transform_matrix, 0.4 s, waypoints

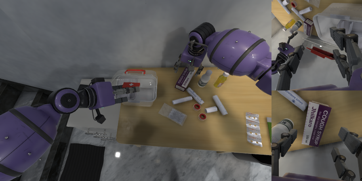R 785 8 125, 11 -3 -99, 45 89 2, 90. L 580 290 251, 48 -58 -66, 8 78 -62, 71. Camera 337 186 723, 46 14 -88, 8 -99 -11
right matrix: -0.886 0.451 0.112 0.785 0.450 0.892 -0.032 0.008 -0.114 0.022 -0.993 0.125; gripper: 0.090
left matrix: -0.875 0.081 0.477 0.580 -0.243 0.779 -0.578 0.290 -0.418 -0.622 -0.662 0.251; gripper: 0.071

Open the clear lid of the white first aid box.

right matrix: -0.874 0.477 0.098 0.790 0.475 0.879 -0.047 0.002 -0.108 0.006 -0.994 0.106
left matrix: -0.814 -0.085 0.575 0.639 -0.451 0.716 -0.533 0.282 -0.366 -0.693 -0.621 0.300
